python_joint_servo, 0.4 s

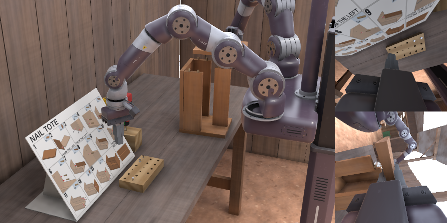R joints 49 20 47 81 -139 -115 -70, 299 -260 1110, -8 100 0, 0 0 100, 20. L joints 18 52 -6 92 0 42 -53, 510 337 926, 0 0 -100, -57 -82 0, 0. Torso joints 723. Base. Camera -132 1550 1663, 33 -85 -42, -93 -36 0
right.servo_j([0.861, 0.351, 0.821, 1.416, -2.433, -2.006, -1.224])
right.gripper.move(0.020)
left.servo_j([0.321, 0.907, -0.105, 1.608, -0.005, 0.730, -0.928])
left.gripper.move(0.000)
torso.move(0.723)
base.move(0.000, 0.000, 0.000)

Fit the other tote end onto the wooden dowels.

right.servo_j([0.866, 0.346, 0.825, 1.422, -2.436, -2.010, -1.232])
right.gripper.move(0.000)
left.servo_j([0.323, 0.899, -0.103, 1.619, -0.004, 0.724, -0.931])
base.move(0.039, -0.007, -0.001)
